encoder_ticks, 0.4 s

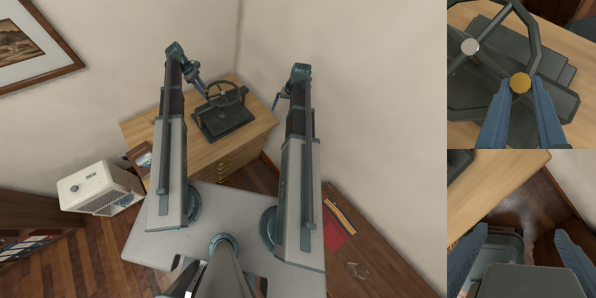R joints 1 103 108 0 -90 -1, 662 -178 929, 0 0 -100, 0 -100 0, 80. L joints 19 121 139 31 -107 65, 649 253 972, -11 -57 -82, -98 18 0, 21. Torso joints 678. Camera 22 15 1608, 44 9 -90, 21 -98 0
2057,103,108,2048,1023,2039,80,2266,121,139,2406,836,2789,21,678

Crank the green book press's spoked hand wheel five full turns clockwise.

2057,104,109,2048,1023,2039,80,2239,170,187,2415,857,2815,17,678
